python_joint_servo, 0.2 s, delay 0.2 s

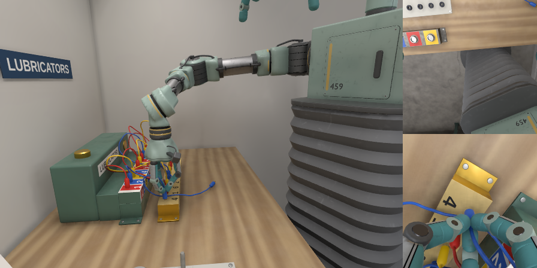R joints 87 39 -107 86 112 -83 97, 543 -254 81, 0 0 -100, 91 -42 0, 3, tips 0 -8 146, 8 5 146, -9 5 146. L joints 130 8 -85 85 -98 129 -54, 381 -21 519, 0 0 -100, 0 -100 0, 142, tips 0 82 147, 71 -41 147, -71 -41 147. Torso joints 474. Base. Camera 736 344 384, -46 -86 -23, -88 48 -3
right.servo_j([1.513, 0.686, -1.875, 1.504, 1.960, -1.450, 1.687])
right.gripper.move(0.003)
right.move_thumb(0.000, -0.008, 0.146)
right.move_index(0.008, 0.005, 0.146)
right.move_middle(-0.009, 0.005, 0.146)
left.servo_j([2.265, 0.147, -1.476, 1.475, -1.703, 2.258, -0.941])
left.gripper.move(0.142)
left.move_thumb(0.000, 0.082, 0.147)
left.move_index(0.071, -0.041, 0.147)
left.move_middle(-0.071, -0.041, 0.147)
torso.move(0.474)
base.move(0.000, 0.000, 0.000)

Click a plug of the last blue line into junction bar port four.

right.servo_j([1.472, 0.670, -1.875, 1.463, 1.939, -1.426, 1.659])
right.gripper.move(0.000)
right.move_thumb(0.000, -0.002, 0.143)
right.move_index(0.001, 0.000, 0.142)
right.move_middle(-0.002, 0.001, 0.142)
left.servo_j([2.263, 0.142, -1.486, 1.457, -1.706, 2.260, -0.958])
